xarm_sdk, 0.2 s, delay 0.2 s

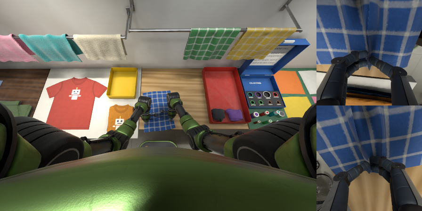R 380 -100 16, 2 0 -100, 100 0 2, 0, tips 0 -7 142, 12 9 144, -12 10 144. L 357 91 13, 5 0 -100, -100 0 -5, 1, tips 0 7 139, 12 -11 143, -12 -10 142. Base. Head 0 69. Camera 90 0 1015, 36 0 -93, 0 -100 0
right.set_servo_cartesian([380.4, -99.5, 15.5, 178.8, -0.1, 89.8])
right.set_gripper_position(0)
right.move_thumb(0.0, -7.3, 142.4)
right.move_index(11.5, 9.3, 144.4)
right.move_middle(-11.5, 9.7, 144.3)
left.set_servo_cartesian([357.1, 91.2, 12.9, -177.3, 0.1, -89.8])
left.set_gripper_position(4)
left.move_thumb(0.0, 7.1, 139.4)
left.move_index(11.5, -10.7, 142.8)
left.move_middle(-11.5, -10.4, 142.5)
base.move(0.0, 0.0, 0.0)
head.move(0.0, 68.7)

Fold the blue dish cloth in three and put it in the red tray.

right.set_servo_cartesian([379.9, -99.6, 15.4, 178.8, -0.1, 89.8])
right.move_thumb(0.0, 4.7, 136.4)
right.move_index(11.5, -0.3, 140.5)
right.move_middle(-11.5, 0.1, 140.3)
left.set_servo_cartesian([361.2, 91.2, 10.9, -177.3, 0.1, -89.8])
left.set_gripper_position(0)
left.move_thumb(0.0, 1.0, 138.7)
left.move_index(11.5, -2.9, 141.3)
left.move_middle(-11.5, -3.7, 141.7)
base.move(0.1, 0.0, 0.0)
head.move(0.1, 68.6)
